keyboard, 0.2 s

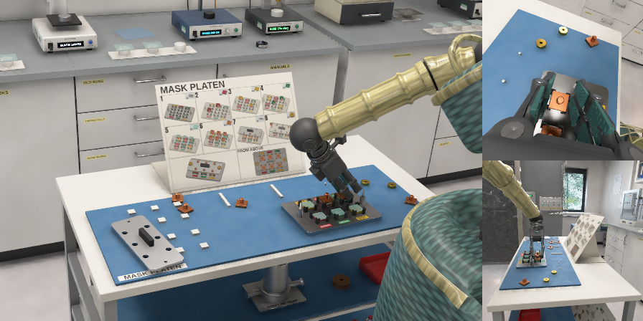R 336 898 1611, 57 77 28, 44 1 -90, 35. Camera 963, 3 46 89, 100 -6 0

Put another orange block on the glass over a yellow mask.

> d1 r13 e1
